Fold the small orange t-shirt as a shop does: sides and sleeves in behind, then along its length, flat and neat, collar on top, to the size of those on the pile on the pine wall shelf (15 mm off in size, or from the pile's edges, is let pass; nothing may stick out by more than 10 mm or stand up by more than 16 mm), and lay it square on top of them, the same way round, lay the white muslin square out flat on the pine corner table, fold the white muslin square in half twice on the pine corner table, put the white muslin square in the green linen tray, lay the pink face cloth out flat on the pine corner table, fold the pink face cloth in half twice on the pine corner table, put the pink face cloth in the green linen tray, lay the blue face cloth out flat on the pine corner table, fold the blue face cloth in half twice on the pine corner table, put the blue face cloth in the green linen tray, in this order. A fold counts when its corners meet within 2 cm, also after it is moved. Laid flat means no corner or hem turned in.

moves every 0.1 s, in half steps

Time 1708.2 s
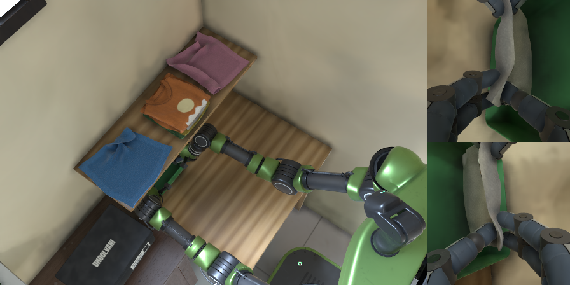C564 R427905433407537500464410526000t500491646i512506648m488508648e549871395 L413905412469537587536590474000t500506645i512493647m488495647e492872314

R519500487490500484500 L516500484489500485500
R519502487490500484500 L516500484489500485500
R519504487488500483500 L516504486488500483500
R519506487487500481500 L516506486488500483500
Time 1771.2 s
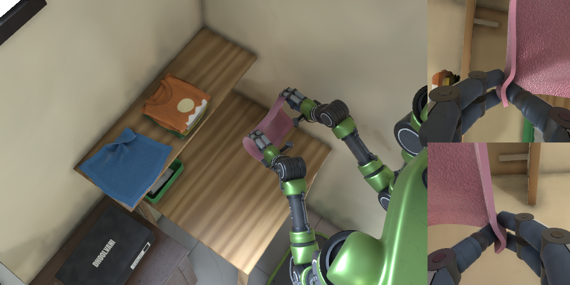C564 R549854470432521571482402512000t500494647i512507648m488507647e633850368 L518853428447520583517598488000t500510646i512497648m488497648e556851303

R517516464497500497500 L516516465497498497500
R516514465497498497500 L516516465
R513514464 L513516464
R511512463497496499500 L511514463499498498500
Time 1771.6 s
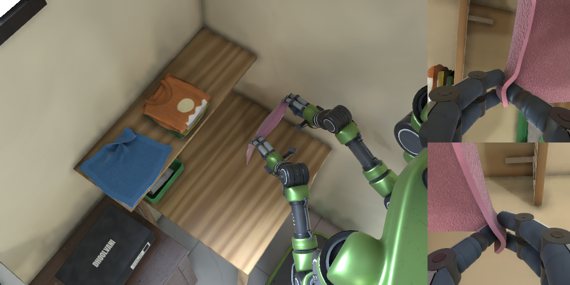C564 R551857465432523570481403514000t500494647i512507648m488507647e637849364 L520856423447522582519597486000t500510646i512497648m488497648e557851298

R505510460497496499500 L505510460499498498500
R500506458497494499500 L500506456
R495504453497492499500 L495504453497498499500
R492502452497490499500 L490502451497498499500
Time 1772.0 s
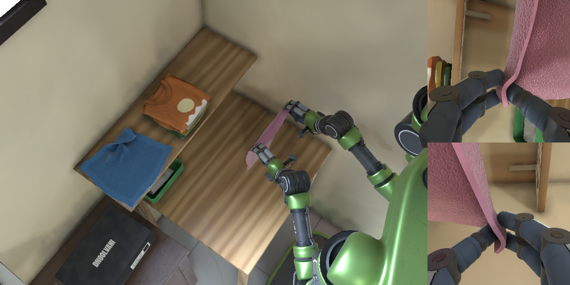C564 R551858459430525567480403514000t500494647i512507648m488507647e641847361 L520858416447523581520597486000t500511646i512497648m488497648e558852292

R490502451496490501500 L488502451
R488500453496490501500 L488500453499498498500
R491500467498492501500 L490500465499498498500
R495500480
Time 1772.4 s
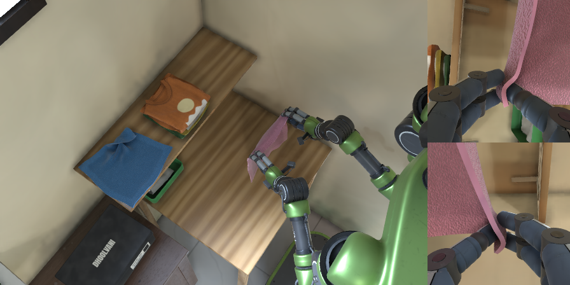C564 R549859452427526563479403515000t500494647i512507648m488507647e645846359 L518858410446524581521597485000t500511646i512497648m488497648e559851286

hold
hold
hold
hold
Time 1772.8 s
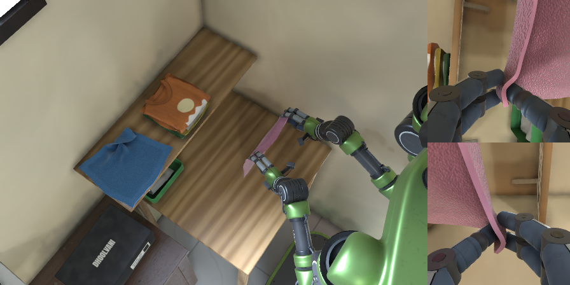C564 R549859452426526563479403515000t500494647i512507648m488507647e645846359 L518858409446524581521597485000t500511646i512497648m488497648e559851286

R501498497
hold
hold
hold
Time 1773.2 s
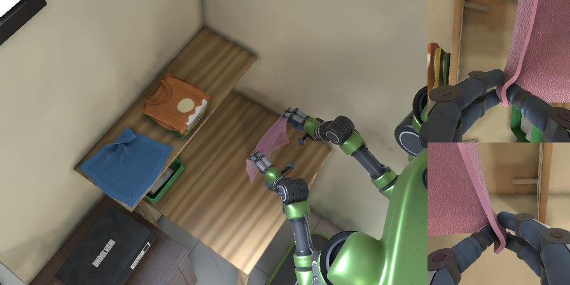C564 R549859452426526563479403515000t500494647i512507648m488507647e645846359 L518858409446524580521597485000t500511646i512497648m488497648e559851286

hold
hold
hold
hold
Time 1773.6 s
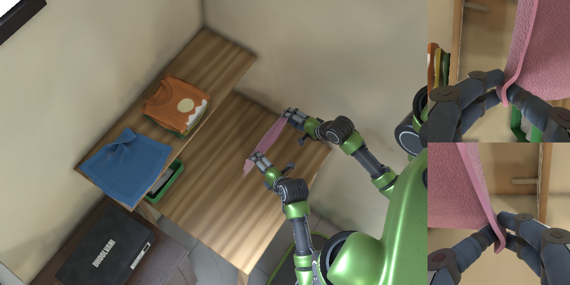C564 R549859452426526563479403515000t500494647i512507648m488507647e645846359 L518858409446524580521597485000t500511646i512497648m488497648e559851286

hold
hold
hold
hold
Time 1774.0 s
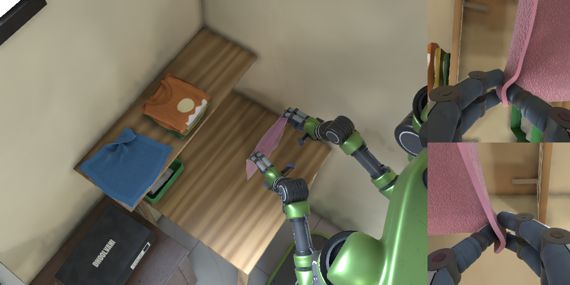C564 R549859452426526563479403515000t500494647i512507648m488507647e645846359 L518858409446524580521597485000t500511646i512497648m488497648e559851286

hold
hold
hold
hold
